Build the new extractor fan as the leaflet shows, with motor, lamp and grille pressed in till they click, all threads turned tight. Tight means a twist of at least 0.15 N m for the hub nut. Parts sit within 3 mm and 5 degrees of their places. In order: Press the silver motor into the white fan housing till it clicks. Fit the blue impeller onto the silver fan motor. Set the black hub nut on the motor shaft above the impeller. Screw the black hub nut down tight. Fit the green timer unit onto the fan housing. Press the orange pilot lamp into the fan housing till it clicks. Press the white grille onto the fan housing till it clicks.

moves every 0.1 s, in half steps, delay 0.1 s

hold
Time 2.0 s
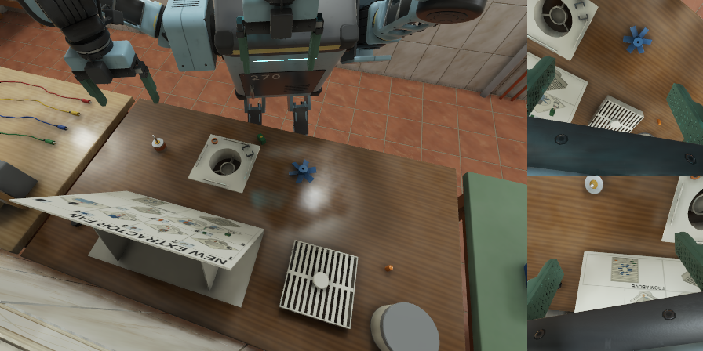C561 R421605359500600500600500503110e376565419 L505582354500600500600500502110e576554365

E499504
E497511
E496515
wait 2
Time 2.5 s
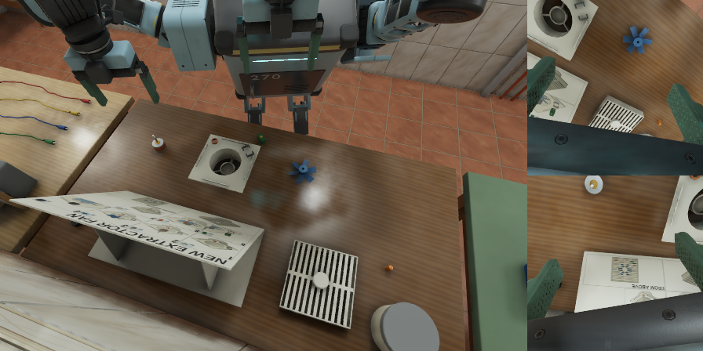C561 R421605359500600500600500503110e376565419 L505582354500600500600500502110e576554365

hold
hold
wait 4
R500502500 L500502500
Re498494500 Le504494497
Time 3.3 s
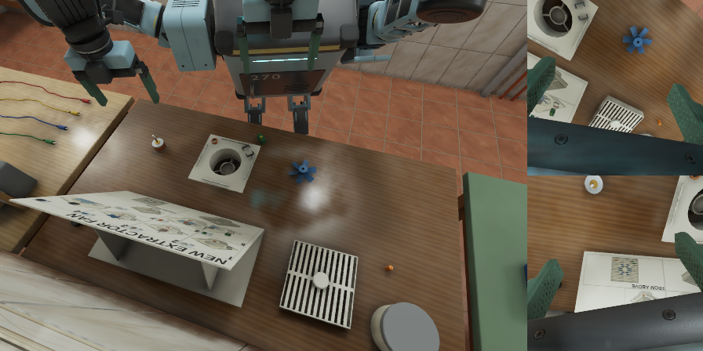C561 R421605359500600500600500503110e376565419 L505582354500600500600500502110e576554365

Re496488499 Le505490497
Re496484499 Le505486497
R500504500e496484499 Le507484496
Re494480499 Le507480496
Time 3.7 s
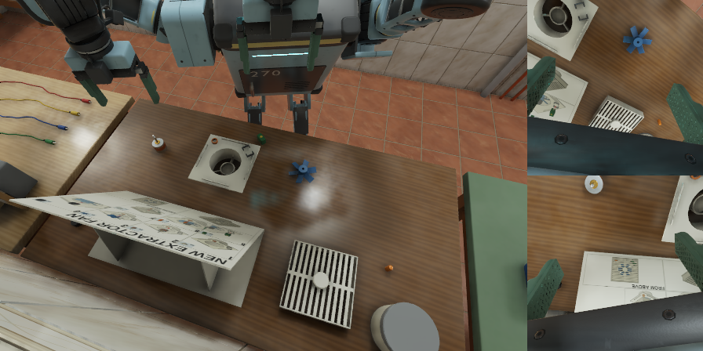C561 R421605359500600500600500503110e375562419 L505582354500600500600500502110e576552365

Re494476499 L500502500e507478496
Re496472499 L500504500e507476496
R500502498e496468499 Le508474498
Re496466499 Le508472498
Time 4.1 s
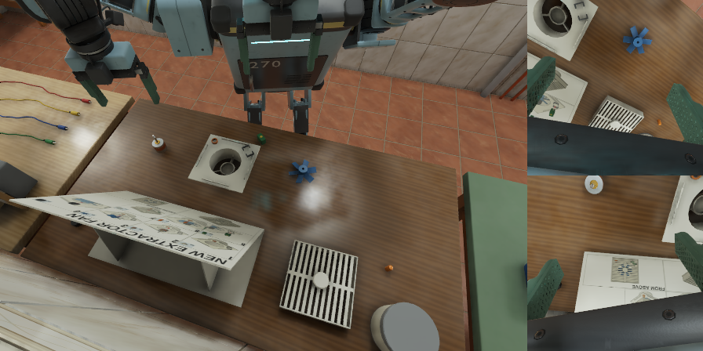C561 R421605359500600500600500503110e374557419 L505582354500600500600500502110e578547364

R500502500e496464499 Le508472500
Re498462498 Le506470501
Re500460498 Le505470503
Re500458498 Le505470505
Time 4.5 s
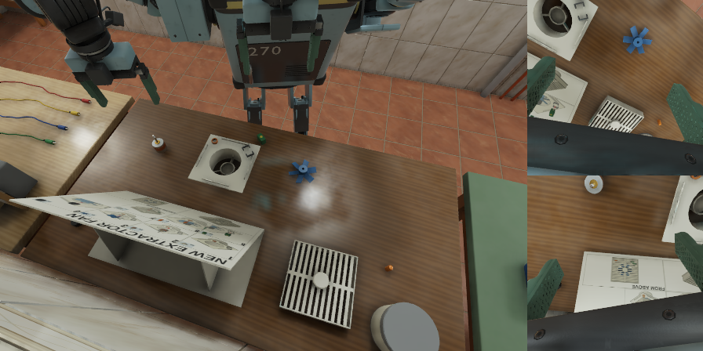C561 R421605358500600500600500503110e374549419 L504582354500600500600500503110e579541364

Re502460498 L500500500e503472505
Re504462497 Le502474508
R498500500e504468497 Le502480508
Re502474500 L500498500e502482508
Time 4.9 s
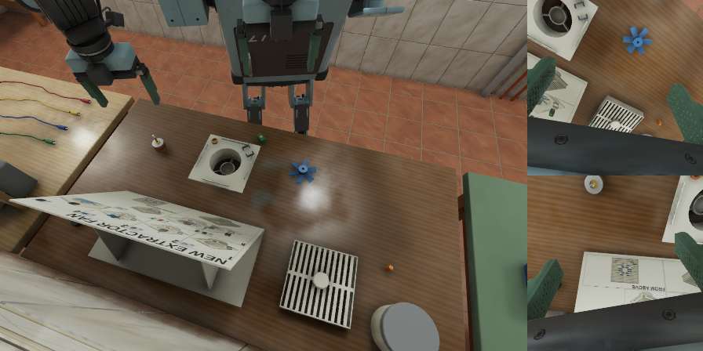C561 R421605359500600500600500503110e374540419 L504582354500600500600500503110e580534366

R500496500 Le502484508
L500496502
L500498502
hold
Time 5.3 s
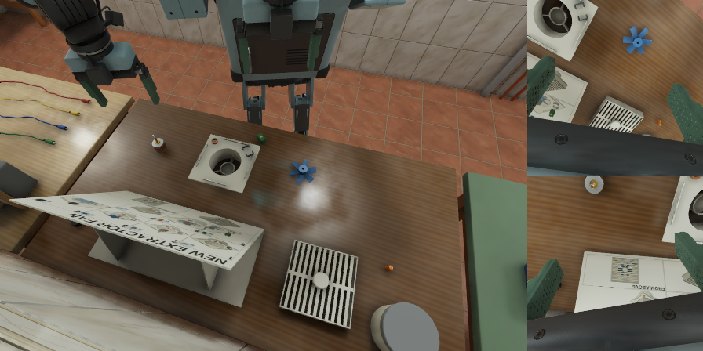C561 R421605359501600500600499503110e374536418 L505582354500600500600500502110e580531367

hold
hold
hold
E498506
E490527
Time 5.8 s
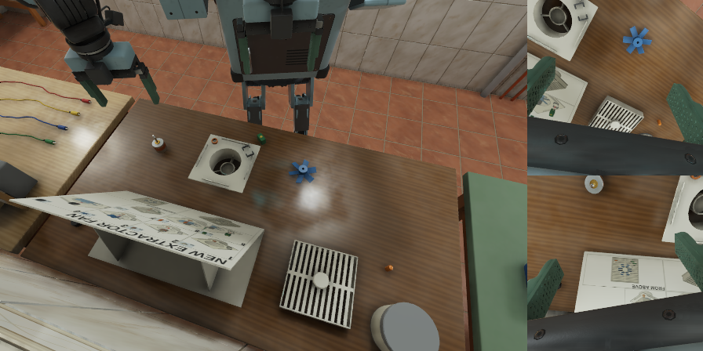C561 R421605359501600500600499503110e374536418 L505582354500600500600500503110e580531367

E479556
E470580
E468585
E475566
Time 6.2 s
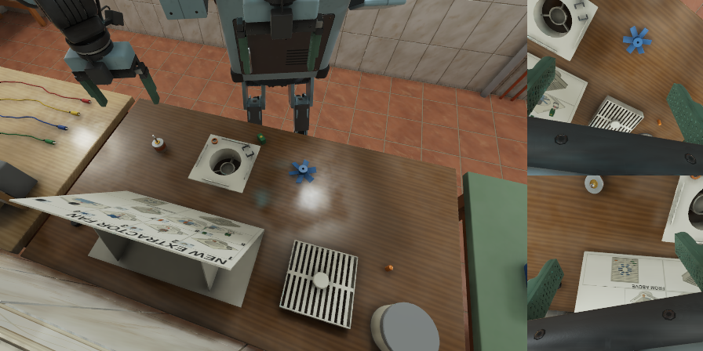C561 R421605359501600500600499503110e374536418 L505582354500600500600500503110e580531367

hold
hold
hold
hold
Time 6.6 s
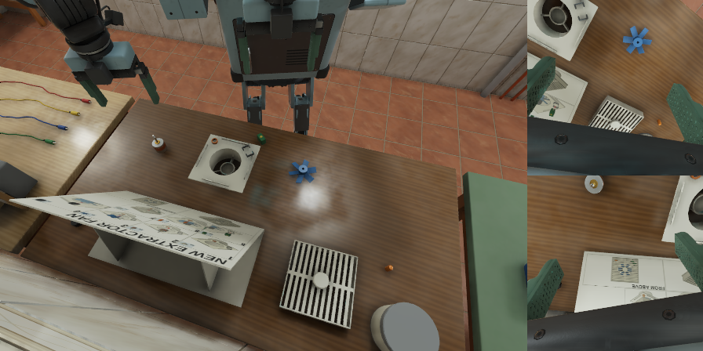C561 R421605359501600500600499503110e374536418 L505582354500600500600500503110e580531367

hold
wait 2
R483470517500498500460
R466438534500496500460
R459422545500496500460
